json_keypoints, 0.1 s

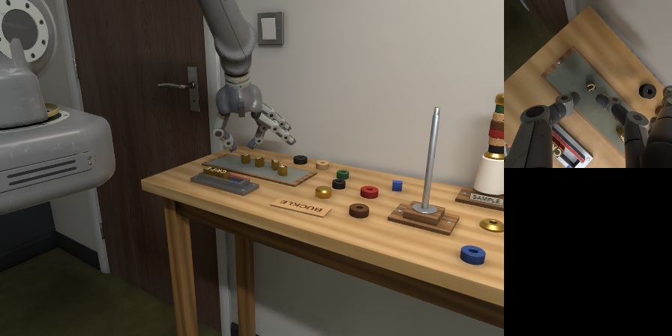R 634 177 71, 28 24 -93, 77 -64 6, 27, tips 0 -26 176, 30 125 157, 0 24 178, -30 124 157. Camera -72 -559 348, 67 67 -32, 70 -71 -2
{"arm": {"points": [600.8, 148.5, 182.6, 615.9, 192.1, 69.3, 652.0, 162.0, 72.4], "thumb": [0.0, -26.1, 176.0], "index": [30.3, 124.6, 156.6], "middle": [0.0, 24.3, 177.8], "ring": [-30.3, 124.3, 157.2]}}

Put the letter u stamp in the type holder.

{"arm": {"points": [623.5, 145.9, 180.4, 626.7, 192.6, 67.4, 669.0, 172.6, 70.0], "thumb": [0.0, -25.7, 176.0], "index": [30.3, 124.2, 157.1], "middle": [0.0, 24.2, 178.1], "ring": [-30.3, 123.9, 157.4]}}
